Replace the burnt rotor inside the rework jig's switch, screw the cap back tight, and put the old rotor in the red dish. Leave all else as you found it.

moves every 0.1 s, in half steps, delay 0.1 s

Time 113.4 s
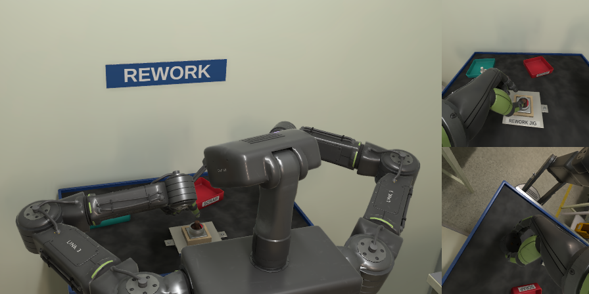C528 R550705553485585551517553417040t516517624i524573625m507571626r490543556l478542551e614654516 L492697527541583537567500425013t515473624i515434626m506456574r490460566l478461560e417669464

L523524504
L510512501
hold
L498498496
hold
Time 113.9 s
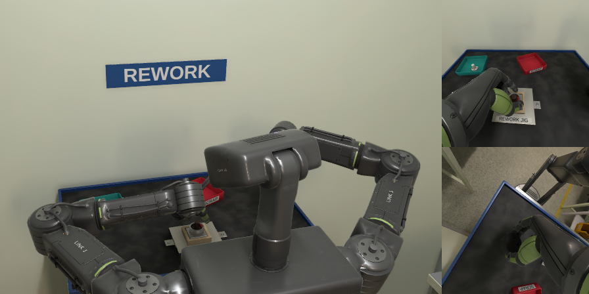C528 R550705553485585551517553417040t516517624i524573625m507571626r490543556l478542551e614654516 L496701528542583536565500424013t515473624i515434626m506456574r490460566l478461560e421673468

hold
R500498498
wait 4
R498498496 L496498496
R496498496
hold
hold
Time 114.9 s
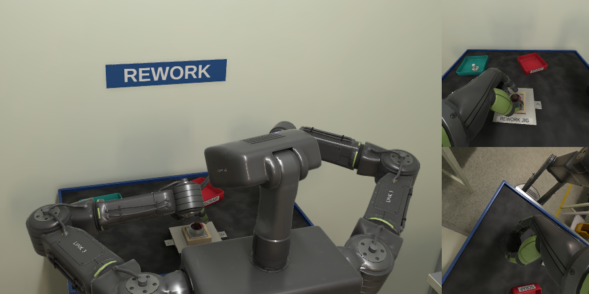C528 R550705553485585551517553417040t516517624i524573625m507571626r490543556l478542551e614654517 L496701528542583537565500424013t515473624i515434626m506456574r490460566l478461560e421673467

hold
L492510499
L486520502
L488522501
L494518499
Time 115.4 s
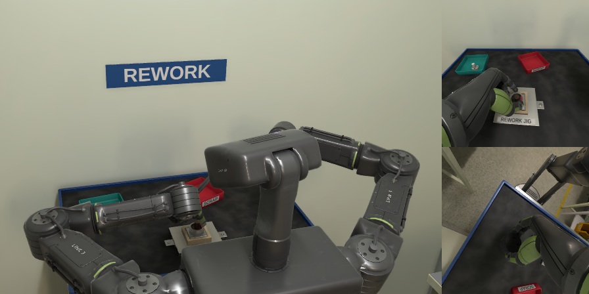C528 R550705553485585551517553417040t516517624i524573625m507571626r490543556l478542551e614654517 L494705528542583536565500424013t515473624i515434626m506456574r490460566l478461560e419676465

L498516498
L500512498
hold
hold
hold
L500496498
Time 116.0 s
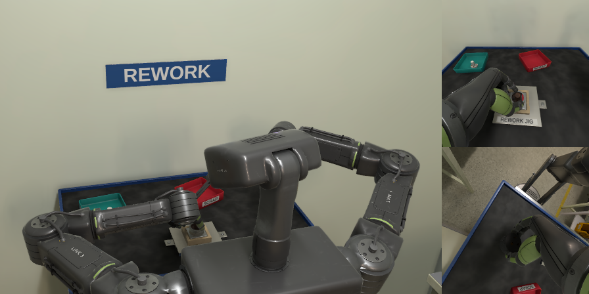C528 R550705553485585551517553417040t516517624i524573625m507571626r490543556l478542551e614654517 L494707529542583537565501424013t515473624i515434625m506456574r490460566l478461560e419677465

L500490498
L500490498
hold
R500496496 L500496496
hold
Lt500495500i501506500
